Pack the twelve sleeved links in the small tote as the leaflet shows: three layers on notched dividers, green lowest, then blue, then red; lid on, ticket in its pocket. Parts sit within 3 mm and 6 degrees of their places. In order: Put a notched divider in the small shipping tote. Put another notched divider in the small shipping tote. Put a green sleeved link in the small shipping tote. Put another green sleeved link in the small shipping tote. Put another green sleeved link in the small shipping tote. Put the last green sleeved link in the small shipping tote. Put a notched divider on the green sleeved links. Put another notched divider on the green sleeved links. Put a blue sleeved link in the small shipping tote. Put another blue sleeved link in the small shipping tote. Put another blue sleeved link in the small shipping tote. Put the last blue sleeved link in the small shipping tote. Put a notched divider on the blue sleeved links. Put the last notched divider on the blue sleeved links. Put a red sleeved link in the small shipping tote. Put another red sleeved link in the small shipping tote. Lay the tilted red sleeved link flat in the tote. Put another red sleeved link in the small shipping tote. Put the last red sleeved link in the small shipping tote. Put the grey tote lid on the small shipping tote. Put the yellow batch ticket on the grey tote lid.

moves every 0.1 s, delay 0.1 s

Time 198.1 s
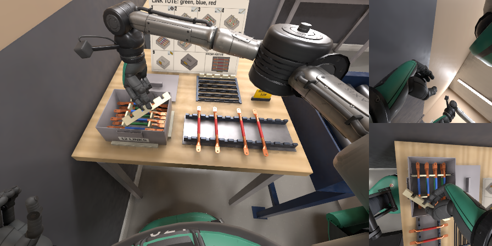C554 R471587331546577455439564547002t515538624i524554625m506554625r490543556l479540552e544536313 L432570261532438572589546500021t515471624i521436626m504435625r488435622l472433610e436569159 E490549

R501496503508488515500
R501497503508489515500
R502498503508489515500
R501498502509489515500e528505497
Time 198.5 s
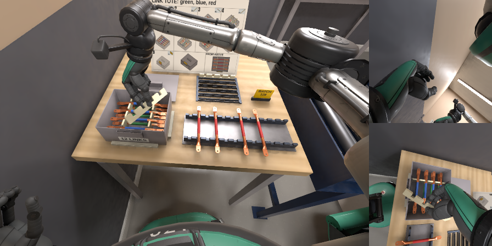C554 R471585333532591473418541541002t515538624i524554625m506554625r490543556l479540552e558539313 L432570261532438572589546500021t515471624i521436626m504435625r488435622l472433610e436569159 E490549

R502499502509488515500
R502499502508488515500
R502500503508489515500
R501501503508489515500
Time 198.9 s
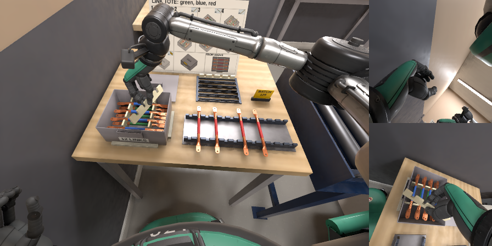C554 R471586334517598486407521531002t515538624i524554625m506554625r490543556l479540552e566541312 L432570261532438572589546500021t515471624i521436626m504435625r488435622l472433610e436570160 E490549

R502502503508489515500
R502503503508488515500
R502504503508489514500
R502505503508490513500
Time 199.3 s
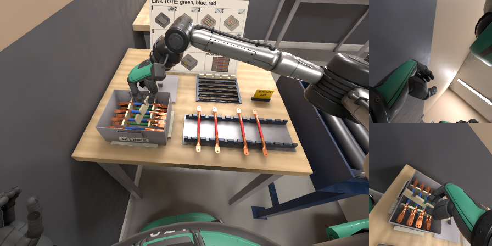C554 R471586336495600500401495515002t515538624i524554625m506554625r490543556l479540552e577548308 L432570261532438572589546500021t515471624i521436626m504435625r488435622l472433610e436570160 E490549

R501506503506492511500
R501508503505493509500
R501508502503495506500
R501508500502497503500
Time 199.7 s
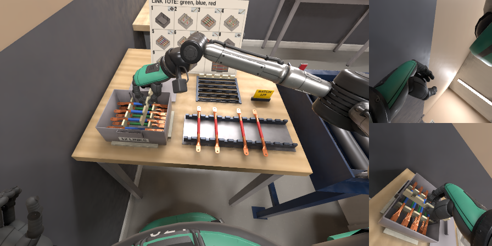C554 R470589337480598507402480503002t515538624i524554625m506554625r490543556l479540552e581553305 L432570261532438572589546500021t515471624i521436626m504435625r488435622l472433610e436570160 E490549

R500505500
R500502500500500501500
hold
hold
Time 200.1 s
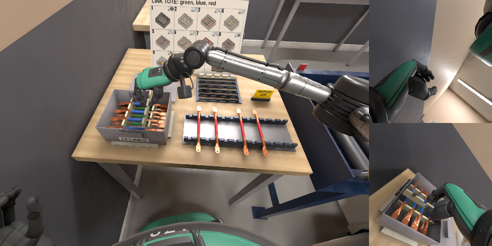C554 R470591337478597508402478501002t515538624i524554625m506554625r490543556l479540552e582554304 L432570261532438572589546500021t515471624i521436626m504435625r488435622l472433610e436570160 E490549

hold
R500503499500500499500
R500506499500501498500
R500507500
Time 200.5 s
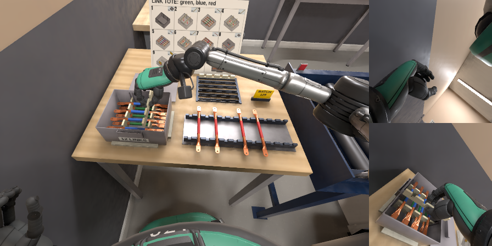C554 R470591337479597508402478502002t515538624i524554625m506554625r490543556l479540552e582554304 L432570261532438572589546500021t515471624i521436626m504435625r488435622l472433610e436570160 E490549

R500506500
R500505499499500500500
R500504499497500500500
R500504500496500500500
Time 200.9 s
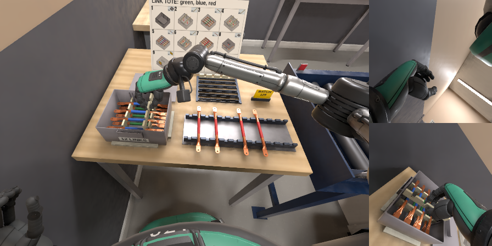C554 R471594337480598507402480503002t515538624i524554625m506554625r490543556l479540552e581555304 L432570261532438572589546500021t515471624i521436626m504435625r488435622l472433610e436570160 E490549

R500504501496500500500
R500504500
R500504500
R500505500
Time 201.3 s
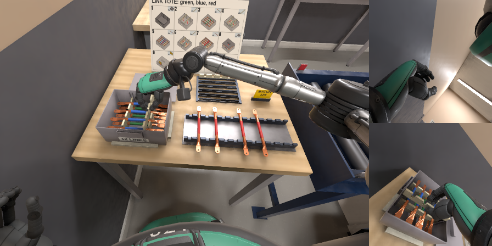C554 R471596337480598503402480504002t515538624i524554625m506554625r490543556l479540552e581556304 L432570261532438572589546500021t515471624i521436626m504435625r488435622l472433610e436570159 E490549

R500506500
R500508500
R500509500e500501500
R500510500e500501500
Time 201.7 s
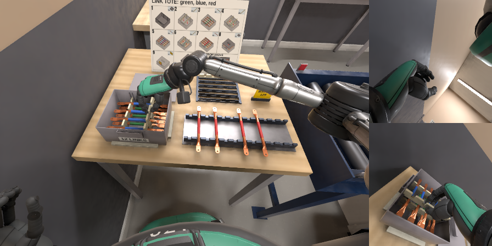C554 R470599337480598503402480504002t515538624i524554625m506554625r490543556l479540552e580557304 L432570261532438572589546500021t515471624i521436626m504435625r488435622l472433610e436570160 E490549

R500509500
R500507500
R500504500
hold
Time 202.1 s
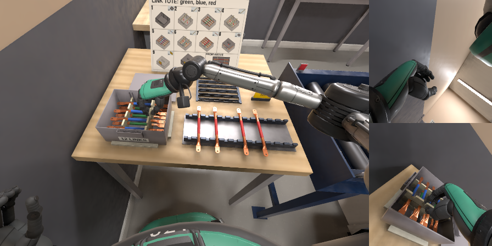C554 R471602337480598503402480504002t515538624i524554625m506554625r490543556l479540552e580557303 L432570261532438572589546500021t515471624i521436626m504435625r488435622l472433610e436569159 E490549

hold
R500500500
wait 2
Rt501507498i499497499m500497499l500499501
Rt501500500i500499500m500499500l500500501
Rt500499500i500501500m500501500l500501500
Rt500499500i500502500m500502500l500501500
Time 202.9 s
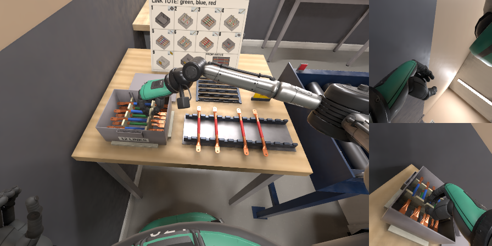C554 R470602337480598503402480504003t515536624i524555625m506555625r490543556l479540553e580558303 L432570261532438572589546500021t515471624i521436626m504435625r488435622l472433610e436569159 E490549

Rt500498500i500503500m500503500
Rt500498500i500503500m500503500
Rt500497500i500504500m500504500r500500501
Ri500504500m500504500r500500503l501498503
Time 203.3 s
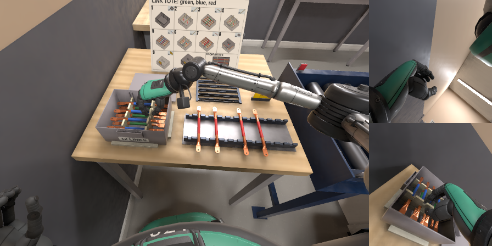C554 R470602337480598503402480504010t515534624i524558625m506559625r490543556l478541552e580558303 L432570261532438572589546500021t515471624i521436626m504435625r488435622l472433610e436569159 E490549

Rt500498500r500498506
Ri500502500r500496505l501499505
R500497500m501501500r500498505
R500492500r500499505
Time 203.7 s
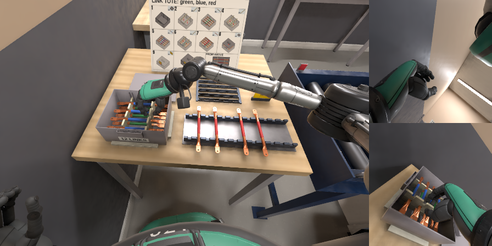C554 R471602337480598503402480504014t515532624i524562625m506561625r490540562l479539557e580557303 L432570261532438572589546500021t515471624i521436626m504435625r488435622l472433610e436569159 E490549

R502483502499501500500r500501503l500500502
R506473506499504500500r500500502
R513466513499509500500r500500501
R522464521499514500500l500500501
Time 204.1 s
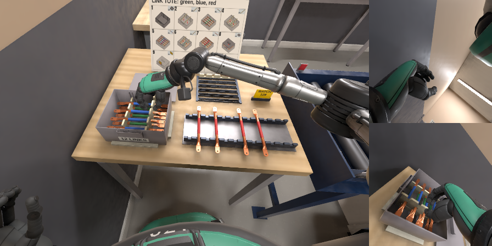C554 R473592340480598503403480509015t515532624i524562625m507562625r490540566l479539559e582554304 L432570261532438572589546500021t515471624i521436626m504435625r488435622l472433610e436569159 E490549

R529467527498518499500
R531471530498520499500
R530476530498520499500e515483497
R528481528499519499500e513485497
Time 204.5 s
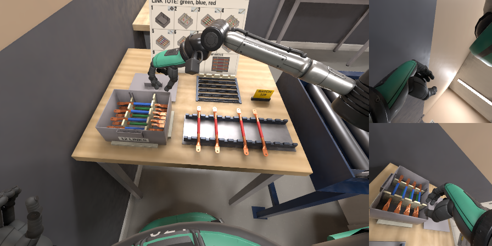C554 R484581351482598506408481535015t515532624i524562625m507562625r490540566l478539560e589547303 L432570261532438572589546500021t515471624i521436626m504435625r488435622l472433610e436570159 E490549

R524486524499517499500e510489497
R520492520499514499500
R515498515499510499500
R509504509
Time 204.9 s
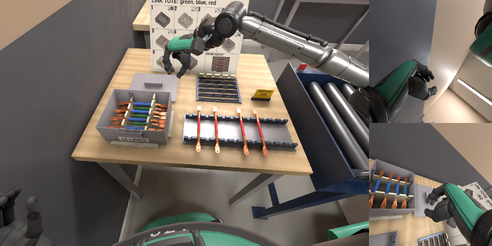C554 R493577360485599507417483553015t515532624i524562625m507562625r490540566l478539560e592544302 L432570261532438572589546500021t515471624i521436626m504435625r488435622l472433610e436569159 E490549

R504505504500502500500
hold
hold
hold
Rt500498500i500503501
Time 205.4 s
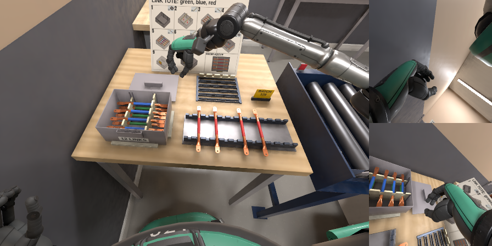C554 R494578361485599507418483554015t515532624i524562625m507562625r490540566l478539560e593545301 L432570261532438572589546500021t515471624i521436626m504435625r488435622l472433610e436569159 E490549

Rt499489502i499513503m499494496
Rt500474502i497528502m498482477
R500500500t500464500i493536499m499481460
Rt501466497i494531496m500491460
Ri495518496m500500475
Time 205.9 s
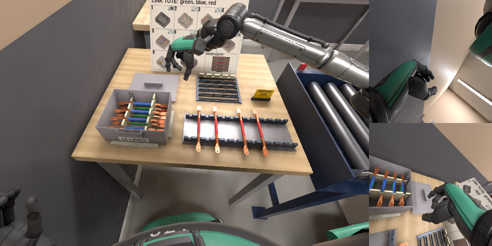C554 R494578361485599507418483554051t515503626i519595627m505543594r490540566l478539560e593545301 L432570261532438572589546500021t515471624i521436626m504435625r488435622l472433610e436569159 E490549

Ri497506498m501499490
Ri498502499m501499494
hold
Rt500507501i500497501
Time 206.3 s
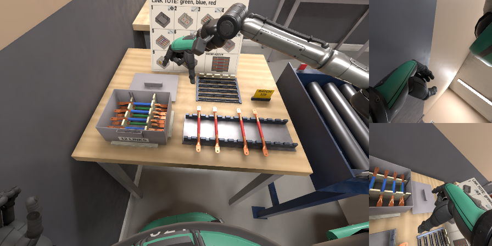C554 R494578361485599507418483554071t515488623i515605624m506543576r490540566l478539560e593545301 L432570261532438572589546500021t515471624i521436626m504435625r488435622l472433610e436569159 E490549

R502496501500501500500t500512501i500491501
R504493504500503500500t500515501i500486502
R510494510500507500500t500513500i500486500
R517499517499511499500t500512500i500488500
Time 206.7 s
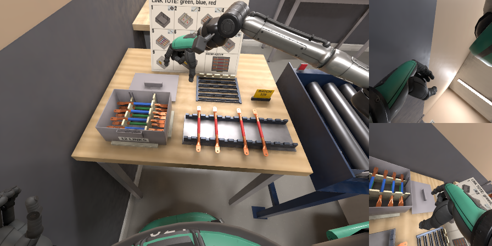C554 R495577362485599508419483556052t515501624i515594626m506543574r490540566l478539560e593544301 L432570261532438572589546500021t515471624i521436626m504435625r488435622l472433610e436569159 E490549

R524505523498516499500t500514500i500489500
R528511527498519499500t500515500i500487500
R530517529499520499500t500512500i500488500
R530519529499520499500t500509500i500488500
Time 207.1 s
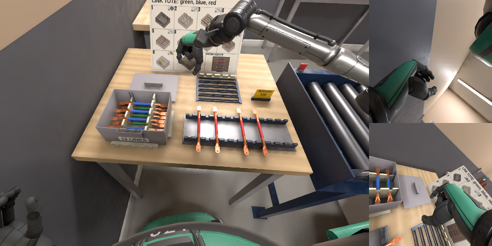C554 R503579370487599508431485571032t515515624i515581625m506543574r490540566l478539560e594544301 L432570261532438572589546500021t515471624i521436626m504435625r488435622l472433610e436569159 E490549

R529520529499520499500t500508500i500488500
R529521529499520499500t500508500i500488500e498501501
R529521529499520499500t500509500i500494500
R530521529499520498500t500503500i500495500
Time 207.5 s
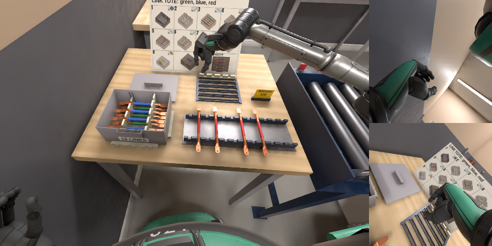C554 R515587382491599509453488587013t515526624i515566626m506543574r490540566l478539560e594545300 L432570261532438572589546500021t515471624i521436626m504435625r488435622l472433610e436569159 E490549

R529523529498520498500t500504500
R529524529499520498500t500502499i501495499
R527524528499520498500t500508498i501491498m500500498r500500498l501501498
R526524525499518498500t500501500i499500500m500501500r499500500l501500500
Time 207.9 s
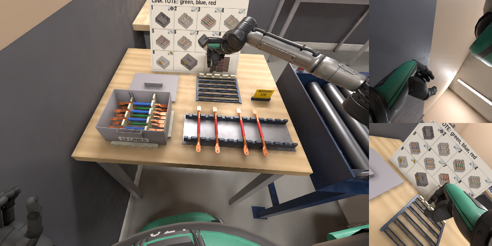C554 R527596394496600508479491597006t515531624i516561625m506543574r490540566l478539560e590547302 L432570261532438572589546500021t515471624i521436626m504435625r488435622l472433610e436569159 E490549

R521522521499515499500i499503501m500500501r500500501
R516520516500511499500r500500501l500500501
R509515511500507499500
R505511506500504499500
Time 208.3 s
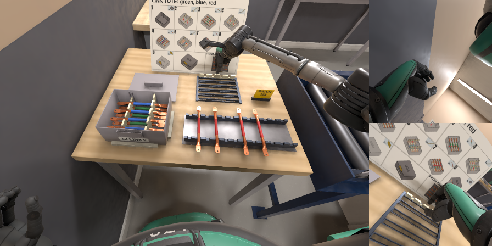C554 R536606404499600507501493600004t515533624i515561626m507543575r490540566l479539560e583551305 L432570261532438572589546500021t515471624i521436626m504435625r488435622l472433610e436569159 E490549

hold
R500502500
hold
hold
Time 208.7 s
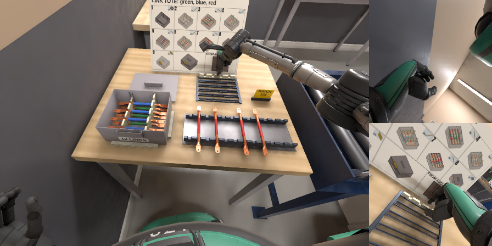C554 R537608405500600507503493600004t515533624i515561626m507543575r490540566l479539559e582551305 L432570261532438572589546500021t515471624i521436626m504435625r488435622l472433610e436569159 E490549

R500500501
R500499503501500501500
R500499503
R501499503
R501500501500501500500
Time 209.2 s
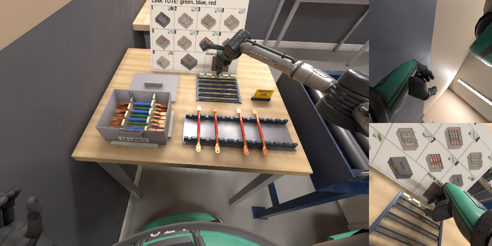C554 R537608406499600508503492600004t515533624i515561626m507543575r490540566l479539559e582551305 L432570261532438572589546500021t515471624i521436626m504435625r488435622l472433610e436569159 E490549

hold
hold
hold
R501505501500500499500
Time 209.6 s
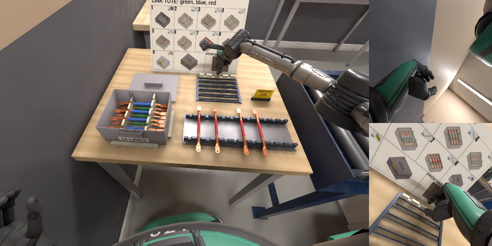C554 R537608406499600508504492600004t515533624i515561626m507543575r490540566l479539559e581551305 L432570261532438572589546500021t515471624i521436626m504435625r488435622l472433610e436569159 E490549

R501510501
R500513501
R500513501
R500510501
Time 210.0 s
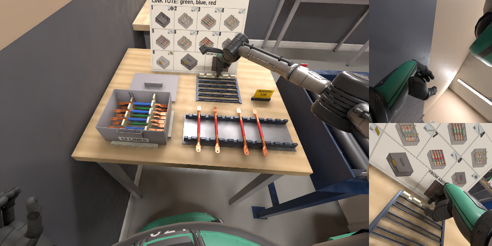C554 R537612406500600508504492600004t515533624i515561626m507543575r490540566l479539559e580553305 L432570261532438572589546500021t515471624i521436626m504435625r488435622l472433610e436569159 E490549

R500507500
hold
hold
hold
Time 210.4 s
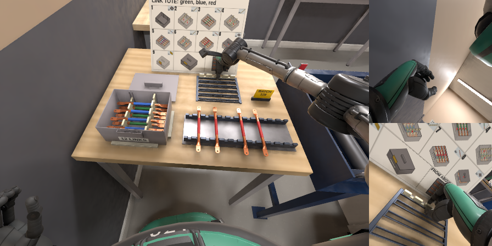C554 R537614406500600508504492600004t515533624i515561626m507543575r490540566l479539559e579554305 L432570261532438572589546500021t515471624i521436626m504435625r488435622l472433610e436569159 E490549

Rt500503500i501496500
Rt500505500i501494500
Rt500505500i501494500
Rt500505500i501494500
Rt500505500i501494499
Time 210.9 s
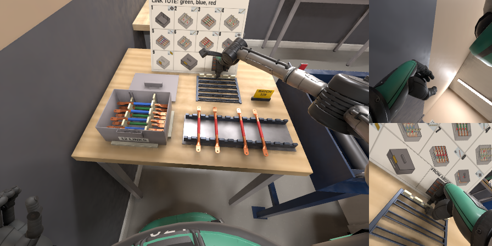C554 R537614406500600508504492600000t515537625i516556626m507543575r490540566l479539559e579554305 L432570261532438572589546500021t515471624i521436626m504435625r488435622l472433610e436569159 E490549

Rt500503499m500500499
Rt500507497i501491496m500500497r500500498l500500498
Rt501510496i502489496r500500497l501500497
R500499500m500500497
